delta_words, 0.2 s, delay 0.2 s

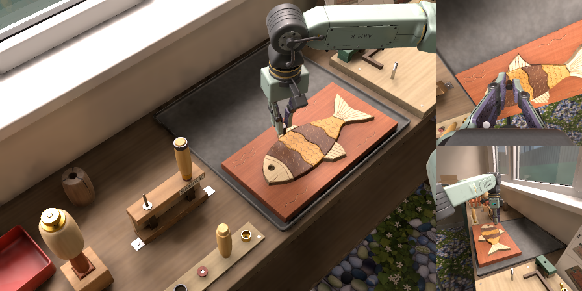R 89 778 720, 0 100 0, 95 0 31, 13. Base. Camera 876, -5 76 65, 100 7 0

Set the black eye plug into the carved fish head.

R left 30 down 13 near 71 tipnear 1 close 4 B500500500
